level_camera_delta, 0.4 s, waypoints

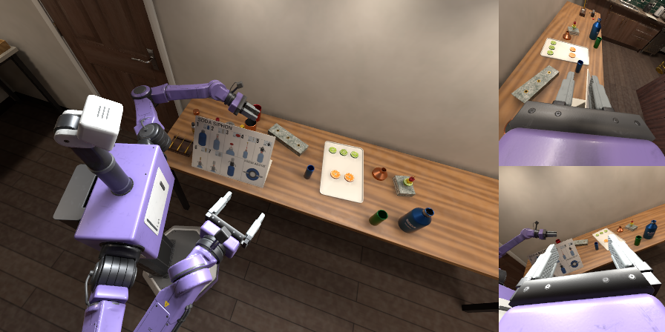R 0 615 252, 53 22 82, 83 6 -55, 94. L 50 861 819, 86 41 -32, -31 -10 -95, 30. Base. Camera 1204, 2 85 53, 100 -3 0

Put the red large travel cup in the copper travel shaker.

R500500500 L493550612504471516488 B500500500
